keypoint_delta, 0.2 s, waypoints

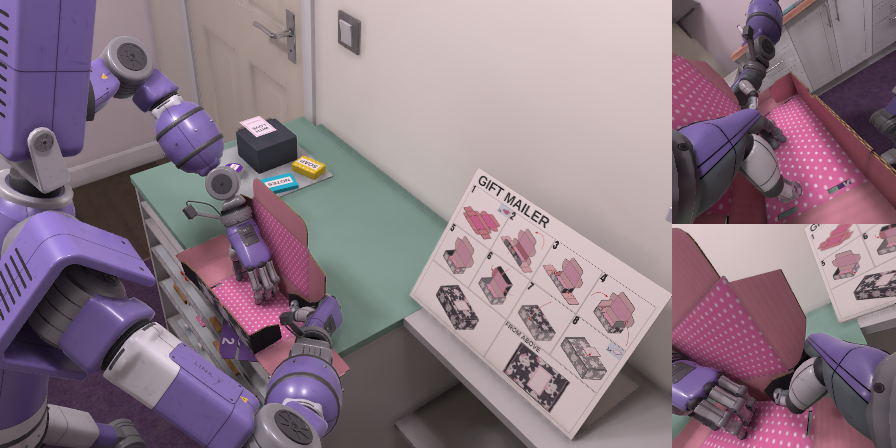R -63 977 940, -53 42 74, 80 -3 59, 7, tips 15 34 122, 21 56 123, 4 57 124, -12 61 122. L -175 1001 1008, -3 100 -2, -62 0 79, 64, tips 15 -10 124, 21 -91 126, 4 -87 124, -13 -92 121. Base. Camera 1817, 0 64 77, 100 -1 0

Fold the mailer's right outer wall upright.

R502501498495500497503500502t500499500i501501500m500501500r500500500 L497514503493501503504500491t499506500i500500500m499496501r500501500 B500500500
